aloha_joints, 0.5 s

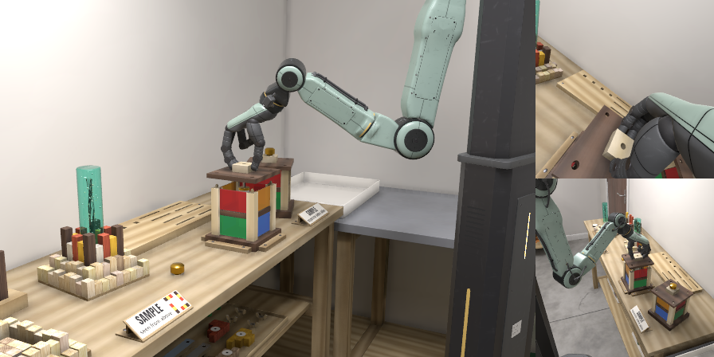R joints -50 3 120 -17 -90 24, 422 340 186, 0 0 -100, 93 36 0, 40, tips 19 24 148, 31 83 150, 8 83 150, -14 51 67. Torso joints 834. Base. Camera -707 1273 467, 73 -65 -21, -67 -74 1
[-0.871, 0.045, 2.102, -0.298, -1.564, 0.415, 0.35, 0.019, 0.024, 0.148, 0.031, 0.083, 0.150, 0.008, 0.083, 0.150, -0.014, 0.051, 0.067, 0.834, 0.000, 0.000, 0.000]

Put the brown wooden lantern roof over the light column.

[-0.872, 0.030, 2.081, -0.298, -1.528, 0.427, 0.22, 0.021, 0.049, 0.142, 0.030, 0.071, 0.147, 0.007, 0.071, 0.146, -0.014, 0.051, 0.067, 0.834, 0.000, 0.000, 0.000]
